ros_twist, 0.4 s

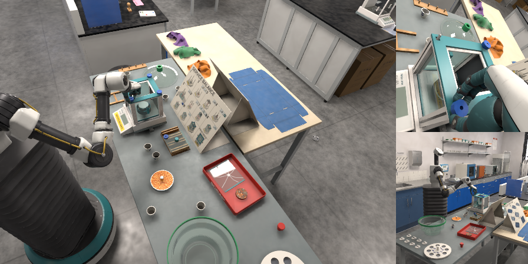R 459 -351 246, 0 0 -100, 100 9 0, 19, tips 16 30 125, 24 64 126, 6 65 125, -10 43 56, -22 42 51. Base. Camera -341 -912 1123, 63 16 -76, 31 -95 6

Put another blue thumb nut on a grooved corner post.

twist: {linear: {x: 0.001, y: -0.001, z: -0.001}, angular: {x: 0.00, y: 0.00, z: 0.00}}
gripper: {position: 0.036}
thumb: {thumb_x: -0.001, thumb_y: -0.035, thumb_z: 0.002}
index: {index_x: 0.001, index_y: 0.028, index_z: -0.001}
middle: {middle_x: 0.000, middle_y: 0.030, middle_z: 0.003}
ring: {ring_x: 0.002, ring_y: -0.006, ring_z: 0.007}
little: {little_x: 0.000, little_y: -0.004, little_z: 0.004}
cmd_vel: {linear: {x: 0.000, y: 0.000}, angular: {z: 0.000}}
